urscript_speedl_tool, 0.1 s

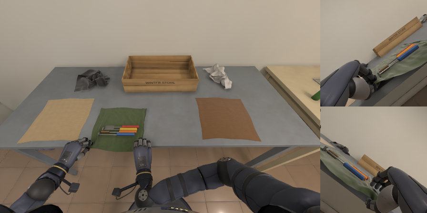R -101 604 244, -11 71 70, -11 -71 70, 31, tips 16 24 124, 21 70 125, 4 71 125, -13 69 121, -27 71 109. L -343 597 247, 15 79 60, -14 61 -78, 0, tips 14 -47 122, 22 -55 126, 4 -54 125, -12 -49 122, -27 -51 110. Base. Head 0 50. Camera 616, 0 77 64, 100 0 0

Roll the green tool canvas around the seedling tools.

speedl(in_tool([0.002, -0.012, -0.005, 0.00, 0.00, 0.00]), a=5) # right
rq_move(218) # right
set_thumb([0.001, -0.018, -0.001]) # right
set_index([0.000, 0.000, 0.000]) # right
set_middle([0.000, 0.000, 0.000]) # right
set_ring([0.000, 0.000, 0.000]) # right
set_little([0.000, 0.000, 0.000]) # right
speedl(in_tool([0.000, 0.000, 0.000, 0.00, 0.00, 0.00]), a=5) # left
rq_move(255) # left
set_thumb([0.000, 0.000, 0.000]) # left
set_index([0.000, 0.000, 0.000]) # left
set_middle([0.000, 0.000, 0.000]) # left
set_ring([0.000, 0.000, 0.000]) # left
set_little([0.000, 0.000, 0.000]) # left
set_base([0.000, 0.000, 0.00])
set_head([0.00, 0.00])
